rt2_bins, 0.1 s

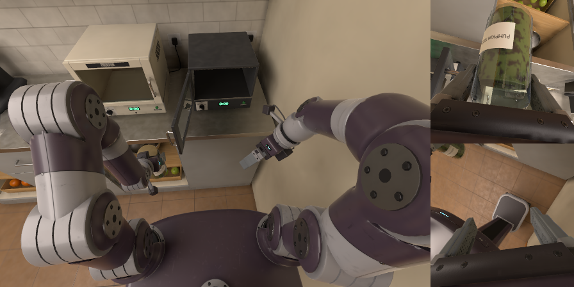R 283 -154 292, 9 40 -91, 55 -78 -29, 94. L 388 222 156, 70 9 -71, -12 99 1, 87. Camera 13 -5 779, 56 -5 -82, -8 -100 0

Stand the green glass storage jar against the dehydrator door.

0 128 128 128 128 128 128 0 118 113 128 129 129 126 65
